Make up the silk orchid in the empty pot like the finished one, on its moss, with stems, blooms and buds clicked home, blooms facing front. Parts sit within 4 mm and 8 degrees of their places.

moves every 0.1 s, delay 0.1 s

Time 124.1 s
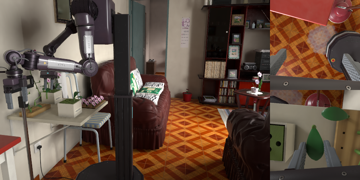C513 R343585630502597475400500492033e374471696 L363571491500600500504500600110e435534543

R515493501500470500500
R516494502500470500500
R516495502500470500500
R517496502500470500500e495496492
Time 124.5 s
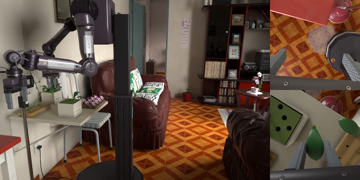C513 R349583631513597479414500448033e372466693 L363571491500600500504500600110e435534543

R518497501500470500500
R518500501500470500500e494499489
R517503501500470500500e494504488
R517506501500470500500e494504487
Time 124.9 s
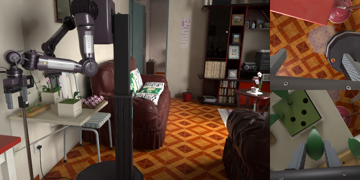C513 R357583631521597487447500415033e370466689 L363571491500600500504500600110e435533543

R514510500500472500500e493505484
R509513500500476500500e496511487
R505514501500486500500
R502513501500494501500
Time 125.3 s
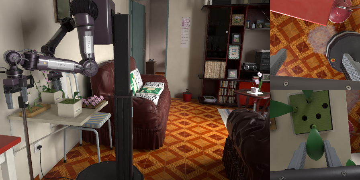C513 R361588631525597494478500402033e368470684 L363571491500600500504500600110e435534543

R501508501
hold
hold
hold
R501501501
